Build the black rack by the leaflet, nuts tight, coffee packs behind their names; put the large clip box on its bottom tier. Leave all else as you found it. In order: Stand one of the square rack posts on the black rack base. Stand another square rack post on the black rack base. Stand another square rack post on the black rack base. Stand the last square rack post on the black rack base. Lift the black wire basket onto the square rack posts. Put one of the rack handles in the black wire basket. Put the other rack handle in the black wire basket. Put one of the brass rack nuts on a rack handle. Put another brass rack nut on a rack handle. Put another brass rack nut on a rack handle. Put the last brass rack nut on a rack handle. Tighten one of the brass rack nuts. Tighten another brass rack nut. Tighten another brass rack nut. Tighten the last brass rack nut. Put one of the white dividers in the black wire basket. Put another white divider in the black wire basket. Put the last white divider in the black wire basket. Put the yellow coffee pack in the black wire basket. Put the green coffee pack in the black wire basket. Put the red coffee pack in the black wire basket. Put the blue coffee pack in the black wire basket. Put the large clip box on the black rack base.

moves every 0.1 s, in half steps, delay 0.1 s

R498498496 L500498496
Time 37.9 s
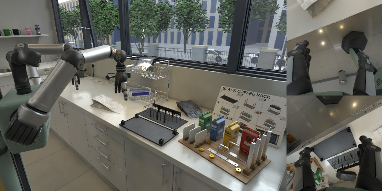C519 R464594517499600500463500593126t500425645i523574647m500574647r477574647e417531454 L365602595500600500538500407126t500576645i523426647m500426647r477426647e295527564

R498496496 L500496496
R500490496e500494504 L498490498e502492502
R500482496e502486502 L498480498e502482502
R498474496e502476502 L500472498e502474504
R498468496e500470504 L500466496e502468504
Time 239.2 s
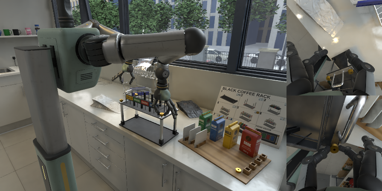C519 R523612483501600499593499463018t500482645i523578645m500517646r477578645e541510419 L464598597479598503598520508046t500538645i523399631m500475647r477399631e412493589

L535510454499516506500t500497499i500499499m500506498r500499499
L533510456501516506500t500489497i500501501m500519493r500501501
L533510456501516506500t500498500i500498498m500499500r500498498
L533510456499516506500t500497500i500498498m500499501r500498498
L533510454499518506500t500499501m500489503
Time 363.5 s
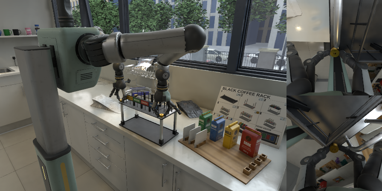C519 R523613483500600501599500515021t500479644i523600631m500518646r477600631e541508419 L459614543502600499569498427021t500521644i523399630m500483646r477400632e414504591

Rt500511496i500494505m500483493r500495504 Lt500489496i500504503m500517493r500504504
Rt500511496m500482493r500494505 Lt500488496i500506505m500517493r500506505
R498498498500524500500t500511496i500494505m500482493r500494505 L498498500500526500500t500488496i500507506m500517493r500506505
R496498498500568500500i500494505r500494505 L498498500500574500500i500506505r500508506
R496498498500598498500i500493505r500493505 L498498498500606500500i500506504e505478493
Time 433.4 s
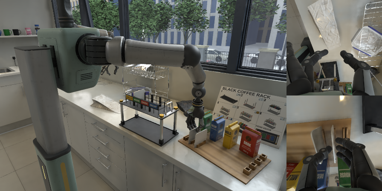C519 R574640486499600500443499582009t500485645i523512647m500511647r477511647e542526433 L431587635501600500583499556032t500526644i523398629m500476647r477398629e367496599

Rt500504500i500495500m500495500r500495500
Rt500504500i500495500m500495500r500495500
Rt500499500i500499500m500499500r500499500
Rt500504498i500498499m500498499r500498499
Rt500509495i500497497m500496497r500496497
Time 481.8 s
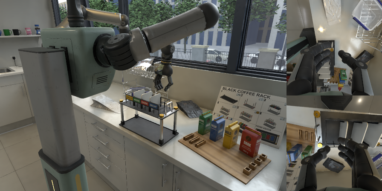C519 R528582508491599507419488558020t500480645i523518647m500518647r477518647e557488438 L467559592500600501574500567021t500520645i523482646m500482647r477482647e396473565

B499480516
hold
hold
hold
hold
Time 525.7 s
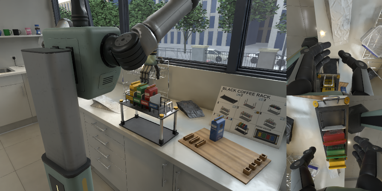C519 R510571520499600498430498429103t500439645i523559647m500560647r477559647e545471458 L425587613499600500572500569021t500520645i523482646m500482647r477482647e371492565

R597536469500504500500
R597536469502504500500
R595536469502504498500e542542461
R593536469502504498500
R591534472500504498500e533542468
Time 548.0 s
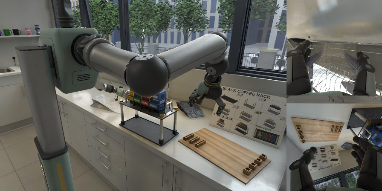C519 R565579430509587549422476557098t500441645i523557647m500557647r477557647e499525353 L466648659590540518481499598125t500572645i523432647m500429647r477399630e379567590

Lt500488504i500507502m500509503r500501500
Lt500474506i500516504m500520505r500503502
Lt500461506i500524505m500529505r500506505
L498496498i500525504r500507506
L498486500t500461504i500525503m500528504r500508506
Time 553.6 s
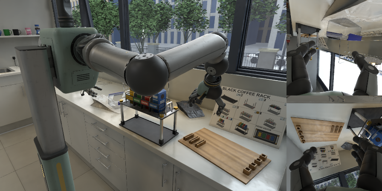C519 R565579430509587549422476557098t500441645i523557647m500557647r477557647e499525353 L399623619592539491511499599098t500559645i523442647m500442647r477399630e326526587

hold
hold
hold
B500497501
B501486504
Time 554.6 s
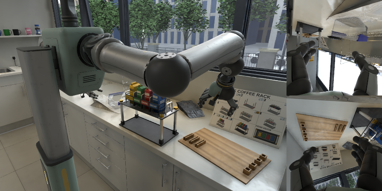C519 R577579425507587549420476554098t500441645i523557647m500557647r477557647e515525344 L404623606592539494507499600099t500559645i523442647m500442647r477398629e333525571

B504443519
B504450517
B503458514
B502471510
B501485505
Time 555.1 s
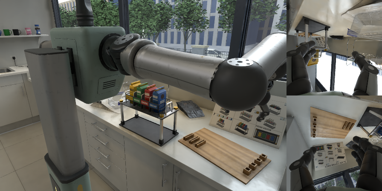C519 R600579414504586550416475549098t500441645i523557647m500557647r477557647e543525331 L416623585592539500500499600099t500559645i523442646m500442647r477398629e346526546

hold
hold
hold
hold
hold
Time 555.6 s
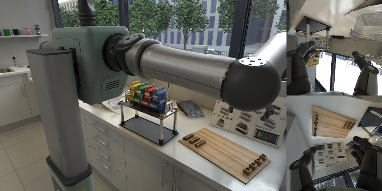C519 R602579414504587550416476548098t500441645i523557647m500557647r477557647e546525329 L416624583592539501499499600099t500559645i523442646m500442647r477398629e348526543

hold
hold
hold
hold
Lt500501500i500499500m500499500
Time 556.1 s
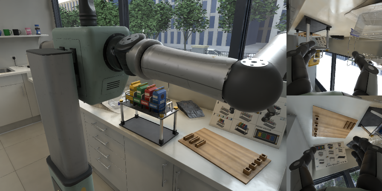C519 R603579413503587550416475548098t500441645i523557647m500557647r477557647e546525329 L417623582592539501499499600099t500559645i523442646m500442647r477398629e348526542

Lt500509499i500491499m500491499
Lt500523494i500476495m500477495
Lt500535486i500465488m500463487
Lt500536481i500466484m500464483
Li500477486
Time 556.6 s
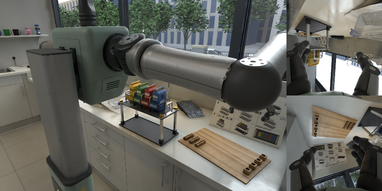C519 R603579414504587550416476548098t500441645i523557647m500557647r477557647e546525329 L417623582592539501499499600126t500576642i523422643m500422643r477398629e348526542

Li500487491m500489491
Lt500507493
hold
L500498500500498502500t500502498
L507500509499496506500
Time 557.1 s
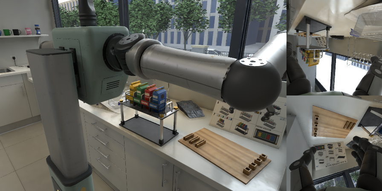C519 R603579414504587550416476548098t500441645i523557647m500557647r477557647e546525329 L417623582592539501499499600126t500601626i523397628m500400630r477398629e348526542

L514500519498492514500m500497498
L521502528494486521500
L524504534493482527500
L526504537493480531500
L526504537493482531500
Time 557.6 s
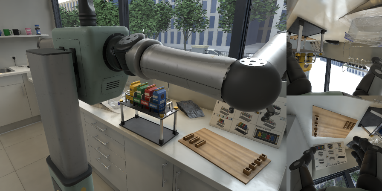C519 R603579414504587550416476548098t500441645i523557647m500557647r477557647e546525329 L421624589585552508489502599126t500603625i523397628m500398628r477398629e346520541

L527504539493482531500
L529504539494480533500
L529504539494480533500
L527504539493482531500
L527506539493482531500
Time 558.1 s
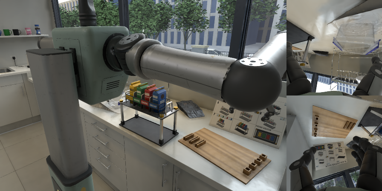C519 R603579414504587550416476548098t500441645i523557647m500557647r477557647e546525329 L428627600564575518470502595126t500603625i523397628m500397628r477398629e347519542

L527506539493480531500
L529504541493480531500
L529504541493480531500
L529506541493480531500
L529506541494480533500
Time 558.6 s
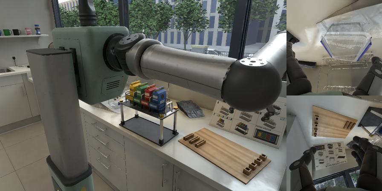C519 R603579414504587550416476548098t500441645i523557647m500557647r477557647e546525329 L436629612537590522453498588126t500603625i523397628m500397628r477398629e359528551

L529506541494480533500
L531506543493480531500e620524543
L529506541493480529500
L526506537493482529500
L519506526494486523500
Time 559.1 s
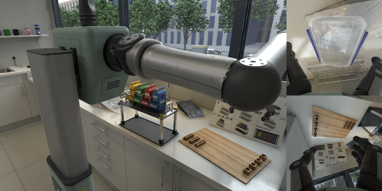C519 R603579414504587550416476548098t500441645i523557647m500557647r477557647e546525329 L443631624506598519440488579126t500603625i523397628m500397628r477398629e387536562

L514504519498490514500
L503502508501496508500
hold
hold
hold
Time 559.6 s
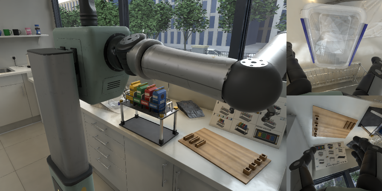C519 R603579414503587550416476548098t500441645i523557647m500557647r477557647e546525329 L446632628493598517436482575126t500603625i523397628m500397628r477398629e404538564

hold
hold
L502500498
hold
hold
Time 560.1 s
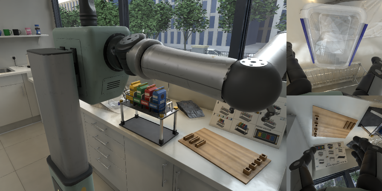C519 R603579414503587550416476548098t500441645i523557647m500557647r477557647e546525329 L446632628493598517436482575126t500603625i523397628m500397628r477398629e405538564

L498502496
L498516496500498500500
L498530498502498502500
L498532500
L496528502
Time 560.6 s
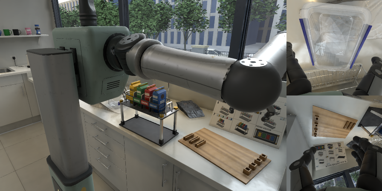C519 R603579414504587550416476548098t500441645i523557647m500557647r477557647e546525329 L447636627492598517435481574126t500603625i523397628m500397628r477398629e406540564

L496526502
L496522502
L496512502
hold
hold
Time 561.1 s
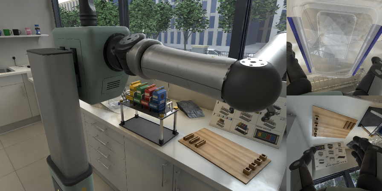C519 R603579414504587550416476548098t500441645i523557647m500557647r477557647e546525329 L446642629491598518436481574126t500603625i523397628m500397628r477398629e409543563

Lt500498502i500502502m500502502r500502501
Lt500495505i500507504m500506504r500506503
Lt500491508i500510506m500510506r500510505
Lt500489510i500512507m500512507r500511507
Lt500488510i500510506m500511507r500511507
Lt500488509i500511507m500511507r500511508
Lt500487508i500511507m500511507r500511507
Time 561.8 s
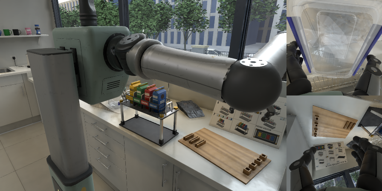C519 R603579414503587550416476548098t500441645i523557647m500557647r477557647e546525329 L446642629491598518436481574126t500593634i523410636m500410636r477410636e409543563

Lt500494503i500502501m500502501r500502501
Lt500483509i500506503m500506503r500506503
Lt500471512i500512505m500512505r500512505
L498498498t500468512i500516506m500516506r500516506
L500490498t500468512i500517508m500517508r500517508
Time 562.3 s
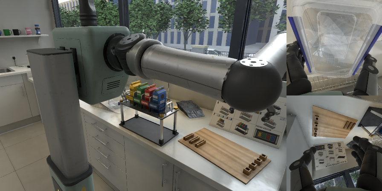C519 R603579414503587550416476548098t500441645i523557647m500557647r477557647e546525329 L446642629492598518435481574126t500587637i523413638m500413639r477413639e409543563

L498480498i500517508
L498474498m500517508r500518507
L498472498i500518508m500518508
L498470498
L500472498
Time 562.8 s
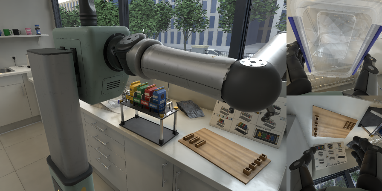C519 R603579414503587550416476548098t500441645i523557647m500557647r477557647e546525329 L446638628491598518436481574126t500587638i523413638m500413639r477414639e407541564

L498484498
L498494498
hold
hold
hold
L504496498498512498500
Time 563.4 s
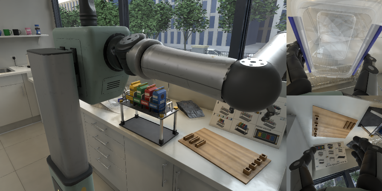C519 R603579414503587550416476548098t500441645i523557647m500557647r477557647e546525329 L446634629492598518436481574126t500587638i523413638m500413639r477414639e406539564

L511494495498524496500t500470511r500518508
L513494494498530496500
L513494492496532496500
L515494492495532494500
L517494494497532494500
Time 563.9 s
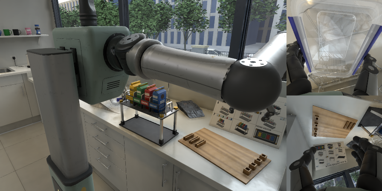C519 R603579414504587550416476548098t500441645i523557647m500557647r477557647e546525329 L450634627498599516455485588126t500587638i523413638m500413639r477414639e405538564

L515494494497532494500
L513494492495534494500
L515496492495532494500
L519496492498532496500t500471511i500518508m500518508
L521496492498532496500
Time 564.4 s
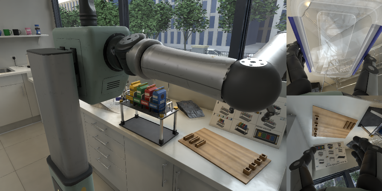C519 R603579414504587550416476548098t500441645i523557647m500557647r477557647e546525329 L455633626508599511483490598126t500587638i523413638m500413639r477414639e404537565

L525496489496532496500
L529498487496532498500
L531500487496532500500
L531500487496532498500
L533498486496534498500
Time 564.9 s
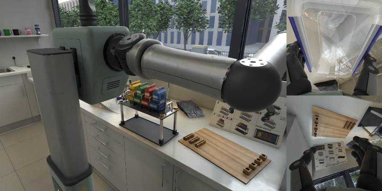C519 R603579414504587550416476548098t500441645i523557647m500557647r477557647e546525329 L463634623511599504515494599126t500587638i523413639m500414639r477414639e411537565

L533500486496532500500
L532500484496532500500
L532500484496532500500
L532500484496532498500e584502479
L536500478496532498500e585506472
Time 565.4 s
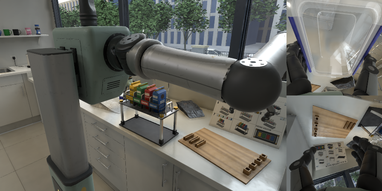C519 R603579414504587550416476548098t500441645i523557647m500557647r477557647e546525329 L472634620512599497542498591126t500587638i523413639m500414639r477414639e427537562

L536498476498530500500e570506474
L541498467498520500500e533496488
L542500459500508500500e500492504
L545500451500504500500t500472511i500518508e492496505
L546500447498504500500e502498500
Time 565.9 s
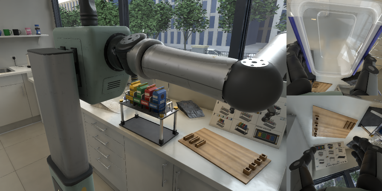C519 R603579414503587550416475548098t500441645i523557647m500557647r477557647e546525329 L484635613511599492561500579126t500587638i523413639m500414639r477414639e439536559

L548502446498504500500
L552500446500506500500
L550500446500506500500
L549500448498504500500
L549502448498504500500
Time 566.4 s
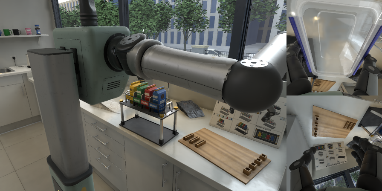C519 R603579414503587550416476548098t500441645i523557647m500557647r477557647e546525329 L500636597510599490565501576126t500588637i523414639m500414639r477415639e440536559

L550502446498504500500
L548502446498504500500
L547500449498502502500
L545500451496500502500
L545500451496500502500
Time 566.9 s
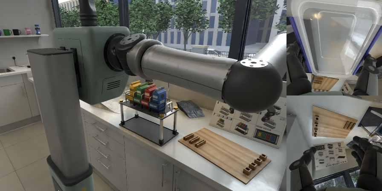C519 R603579414503587550416476548098t500441645i523557647m500557647r477557647e546525329 L514637583508599488567503575126t500588637i523414639m500414639r477415639e450537553

L545502449496502502500
L545502449496502502500
L539502449496500502500e559504449
L529500451498500502500e542502463
L517500458498500502500e527502473
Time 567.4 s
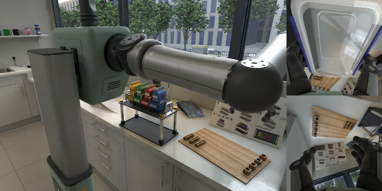C519 R603579413503587550416476548098t500441645i523557647m500557647r477557647e546525329 L527638570505599485567508574126t500588637i523414639m500414639r477415639e465539542

L508502461498500502500e518504484
L502500462498502502500e508504495
L500500460496502502500e502502498
L498502462496500502500e502502498
L496500466496500502500e502502498
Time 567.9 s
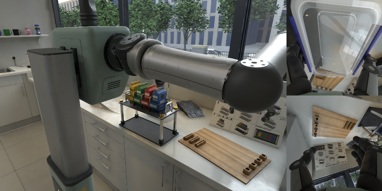C519 R603579414503587550416476548098t500441645i523557647m500557647r477557647e546525329 L530639559502598482567512573126t500588637i523414639m500414639r477415639e468539539

L496498478
hold
hold
hold
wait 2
L494496497
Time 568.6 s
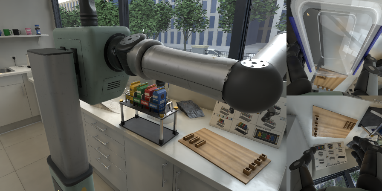C519 R603579414503587550416476548098t500441645i523557647m500557647r477557647e546525329 L530640555501598481567513573126t500588637i523414639m500414639r477415639e467539540

L492496497
hold
L494496499
L494496499
hold
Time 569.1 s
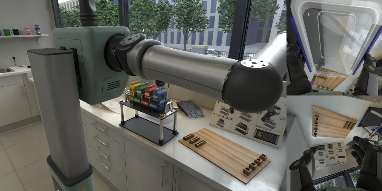C519 R603579414503587550416476548098t500441645i523557647m500557647r477557647e546525329 L529640555501598481567513573126t500588637i523414639m500414639r477415639e466539541

L494498497
L489504489
L484510484
L482512484t500473511r500519508
L485510488500498500500
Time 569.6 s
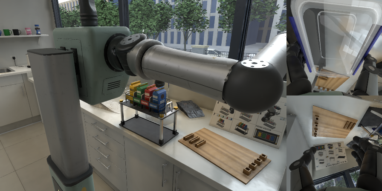C519 R603579414503587550416475548098t500441645i523557647m500557647r477557647e546525329 L528641553501598481567513573126t500588637i523414639m500414639r477415639e463540543

L489512489
L491512493500500500500t500484508i500510505m500510505r500511505
Lt500497502i500501501m500501501r500501501
Lt500499500i500499499m500499499r500499499
L496502498t500499500i500499499m500499499r500499499
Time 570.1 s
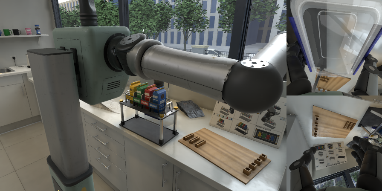C519 R603579413503586550416476548098t500441645i523557647m500557647r477557647e546525329 L526644551501598481567513573126t500590636i523413639m500413639r477414639e461542544

Lt500499500i500499499m500499499r500499499
Lt500501500m500499499r500499499
Lt500503498i500496497m500496497r500496497
Lt500507494i500491494m500491494r500491494
Lt500511489i500488492m500488492r500488492
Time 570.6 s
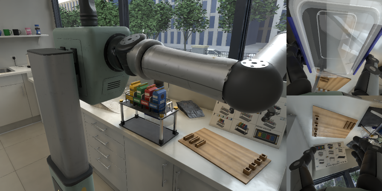C519 R603579414503587550416476548098t500441645i523557647m500557647r477557647e546525329 L526644551501598481567513573126t500592634i523410636m500410637r477411637e461542544

Lt500511490i500489493m500489493r500488493
Lt500507493
Lt500503497
L500496502
L505490508
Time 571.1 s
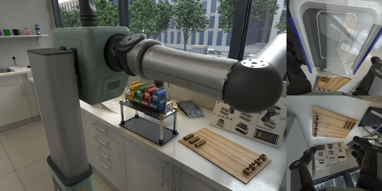C519 R603579414503587550416476548098t500441645i523557647m500557647r477557647e546525329 L526644551501598481567513573126t500602625i523399629m500398629r477397629e461542544

L512484515
L516482518
L516484518
L516484520e559498437
L517484522e558504429
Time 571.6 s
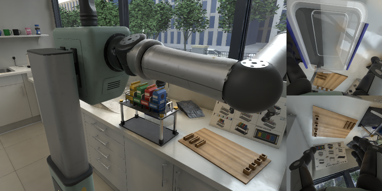C519 R603579414503587550416476548098t500441645i523557647m500557647r477557647e546525329 L530641556501598481567514573126t500602625i523398629m500398629r477397629e468540538

L521472522
L518466520
L508464515
L501466510
L499476506
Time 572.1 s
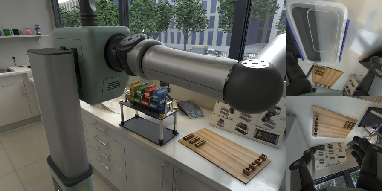C519 R603579413503587550416476548098t500441645i523557647m500557647r477557647e546525329 L536633561501598481567513573126t500602625i523398629m500398629r477397629e477538528

hold
hold
hold
hold
Lt500491508i500506505m500506506r500507505
Lt500460525i500528519m500529519r500530519
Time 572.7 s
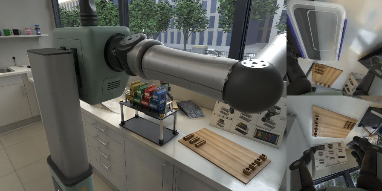C519 R603579413503587550416475548098t500441645i523557647m500557647r477557647e546525329 L537631562501598481567513573126t500602625i523398629m500398629r477397629e477536529

Lt500426530i500564528m500564528r500564528
Lt500398517i500574523m500575523r500574522
Lt500387487i500566511m500565511r500565511
Lt500413476
Lt500448477
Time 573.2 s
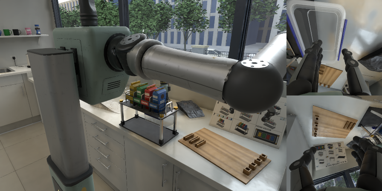C519 R603579414503587550416476548098t500441645i523557647m500557647r477557647e546525329 L537631562501598481567513573030t500515655i523467658m500467658r477468657e477536529

Li500511498m500507499r500510499
L496496498t500484488i500507499m500511499r500507499
L505498508505500493500t500487490e497496508
L516500520510500483500t500488490e481488532
L527500529513502474500t500487488e465488548
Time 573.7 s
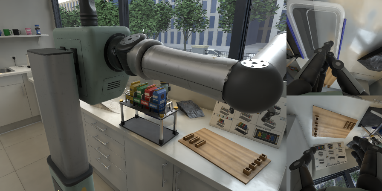C519 R603579414503587550416476548098t500441645i523557647m500557647r477557647e546525329 L537631562502598482567512573000t500479643i523489656m500467658r477489656e477536530

L534500536517502470500m500513500e456494555
L534502536519502470500t500487488e453504551
L534506532519502472500t500483485e456508539
L525522521512500481500t500483484m500512500
L511540509505500489500t500486486m500511500
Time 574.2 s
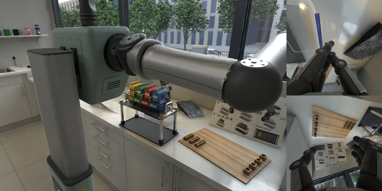C519 R603579414503587550416476548098t500441645i523557647m500557647r477557647e546525329 L548633573528596498567483572000t500479641i523491656m500467658r477490656e465534543

L502552502t500484485m500511500
L496554498t500488488m500510500
L489538491498500502500t500486487
L480516484496500504500
L473504479494500505500t500487488m500509500
